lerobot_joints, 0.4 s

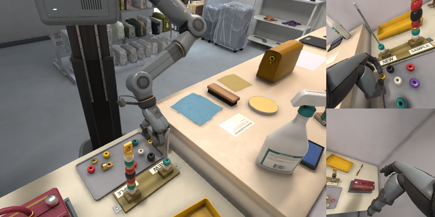R joints 77 64 -36 101 -109 98 -134, 549 -130 551, 0 0 -100, 100 0 0, 96, tips 17 -13 122, 29 106 123, 6 107 125, -18 107 121. L joints 19 54 -66 111 6 -74 116, 473 204 53, 1 -16 -99, -76 -65 9, 7, tips 17 -29 107, 25 -61 109, 6 -44 67, -13 -41 59. Torso joints 792. Base. Camera 977 97 606, -76 22 -61, 24 97 4
{"right_j1.pos": 77.3, "right_j2.pos": 63.9, "right_j3.pos": -35.7, "right_j4.pos": 100.7, "right_j5.pos": -109.0, "right_j6.pos": 98.3, "right_j7.pos": -133.7, "right_grip.pos": 100, "right_thumb_x.pos": 16.8, "right_thumb_y.pos": -12.7, "right_thumb_z.pos": 121.9, "right_index_x.pos": 29.1, "right_index_y.pos": 106.0, "right_index_z.pos": 123.5, "right_middle_x.pos": 5.6, "right_middle_y.pos": 107.0, "right_middle_z.pos": 124.6, "right_ring_x.pos": -18.0, "right_ring_y.pos": 106.8, "right_ring_z.pos": 121.1, "left_j1.pos": 18.9, "left_j2.pos": 53.6, "left_j3.pos": -65.7, "left_j4.pos": 110.8, "left_j5.pos": 6.1, "left_j6.pos": -74.1, "left_j7.pos": 116.3, "left_grip.pos": 7, "left_thumb_x.pos": 17.0, "left_thumb_y.pos": -29.0, "left_thumb_z.pos": 107.3, "left_index_x.pos": 25.2, "left_index_y.pos": -60.6, "left_index_z.pos": 108.6, "left_middle_x.pos": 5.6, "left_middle_y.pos": -44.0, "left_middle_z.pos": 66.9, "left_ring_x.pos": -13.4, "left_ring_y.pos": -41.5, "left_ring_z.pos": 59.1, "t1.pos": 791.9, "forward.pos": 0.0, "left.pos": 0.0, "turn_left.pos": 0.0}

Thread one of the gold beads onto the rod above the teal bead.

{"right_j1.pos": 77.2, "right_j2.pos": 64.0, "right_j3.pos": -35.7, "right_j4.pos": 100.8, "right_j5.pos": -109.1, "right_j6.pos": 98.3, "right_j7.pos": -133.7, "right_grip.pos": 100, "right_thumb_x.pos": 16.8, "right_thumb_y.pos": -12.7, "right_thumb_z.pos": 121.9, "right_index_x.pos": 29.1, "right_index_y.pos": 105.9, "right_index_z.pos": 123.5, "right_middle_x.pos": 5.6, "right_middle_y.pos": 107.0, "right_middle_z.pos": 124.6, "right_ring_x.pos": -18.0, "right_ring_y.pos": 106.8, "right_ring_z.pos": 121.1, "left_j1.pos": 24.0, "left_j2.pos": 56.7, "left_j3.pos": -57.5, "left_j4.pos": 117.9, "left_j5.pos": 17.7, "left_j6.pos": -84.8, "left_j7.pos": 114.0, "left_grip.pos": 0, "left_thumb_x.pos": 18.1, "left_thumb_y.pos": -33.5, "left_thumb_z.pos": 105.9, "left_index_x.pos": 25.2, "left_index_y.pos": -56.0, "left_index_z.pos": 107.2, "left_middle_x.pos": 5.6, "left_middle_y.pos": -44.5, "left_middle_z.pos": 65.4, "left_ring_x.pos": -13.4, "left_ring_y.pos": -42.0, "left_ring_z.pos": 58.1, "t1.pos": 792.3, "forward.pos": 0.0, "left.pos": 0.0, "turn_left.pos": 0.0}
